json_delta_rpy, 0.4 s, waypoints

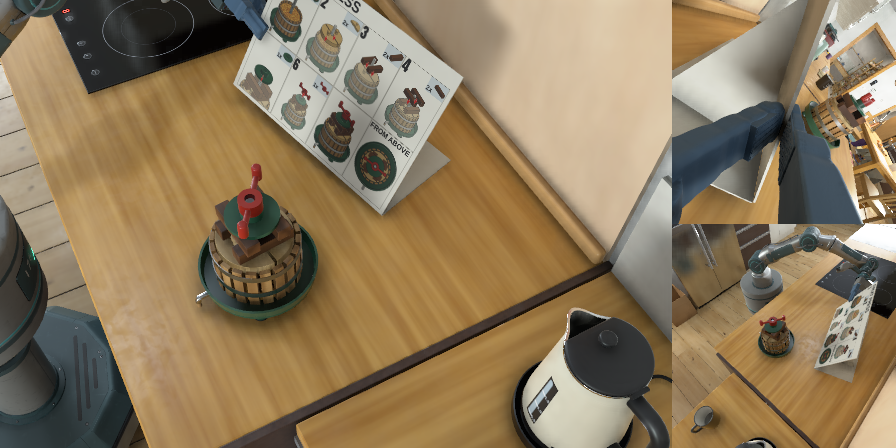R 707 200 155, 38 -90 -24, -74 -44 50, 3. Base. Camera 556 -975 1166, 14 56 -81, 97 -24 1

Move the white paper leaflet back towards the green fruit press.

{"arm": {"position": {"x": 14.3, "y": -2.0, "z": -23.9}, "rotation": {"roll": -0.6, "pitch": -0.9, "yaw": -2.7}, "grip": 0.00}, "base": {"forward": -0.1, "left": 0.2, "turn_left": 0.0}}
